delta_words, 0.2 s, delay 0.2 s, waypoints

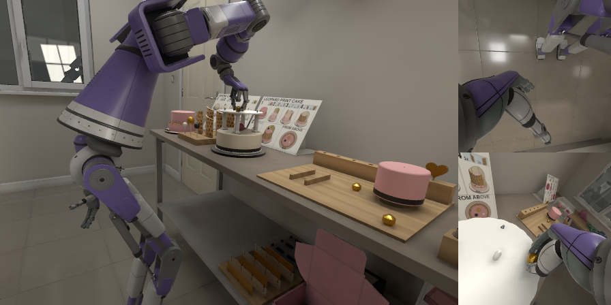R 44 64 1104, 0 100 0, 80 0 -60, 21, tips 16 28 124, 24 64 126, 6 64 125, -10 43 56. L -600 545 941, -22 40 -89, -25 -91 -35, 96, tips 15 12 123, 21 -106 124, 4 -106 125, -13 -107 122. Base. Camera 1079, 1 24 97, 100 -6 0

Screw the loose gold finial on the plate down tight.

R right 1 ccw 54 open 9t499496500i500505500m500505500r501497507 L right 0 tipaway 0 B500500500
